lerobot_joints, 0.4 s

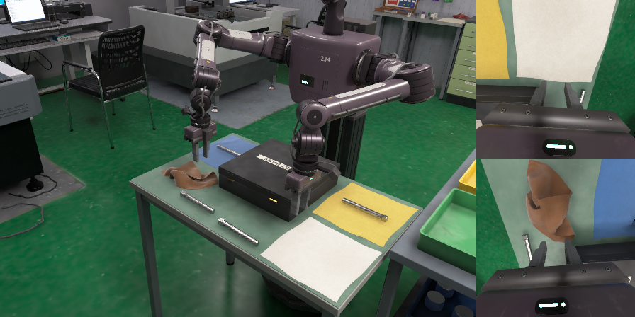R joints 107 31 -118 87 -71 14 54, 547 -181 115, 3 0 -100, -100 -1 -3, 36. L joints 106 41 -117 86 -72 11 46, 555 252 113, 5 0 -100, 100 1 5, 36. Torso joints 667. Base. Camera 1373 769 797, -64 -60 -48, -69 73 1
{"right_j1.pos": 107.3, "right_j2.pos": 31.5, "right_j3.pos": -117.9, "right_j4.pos": 87.1, "right_j5.pos": -70.9, "right_j6.pos": 14.0, "right_j7.pos": 54.1, "right_grip.pos": 33, "left_j1.pos": 106.3, "left_j2.pos": 40.8, "left_j3.pos": -117.0, "left_j4.pos": 86.2, "left_j5.pos": -72.2, "left_j6.pos": 11.0, "left_j7.pos": 45.5, "left_grip.pos": 32, "t1.pos": 667.0, "forward.pos": 0.0, "left.pos": 0.0, "turn_left.pos": 0.0}

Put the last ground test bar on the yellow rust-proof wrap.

{"right_j1.pos": 103.8, "right_j2.pos": 17.5, "right_j3.pos": -119.6, "right_j4.pos": 68.4, "right_j5.pos": -68.9, "right_j6.pos": 19.0, "right_j7.pos": 51.1, "right_grip.pos": 33, "left_j1.pos": 102.5, "left_j2.pos": 24.6, "left_j3.pos": -117.7, "left_j4.pos": 69.6, "left_j5.pos": -68.9, "left_j6.pos": 14.5, "left_j7.pos": 46.4, "left_grip.pos": 32, "t1.pos": 666.9, "forward.pos": -0.2, "left.pos": 0.0, "turn_left.pos": 0.0}
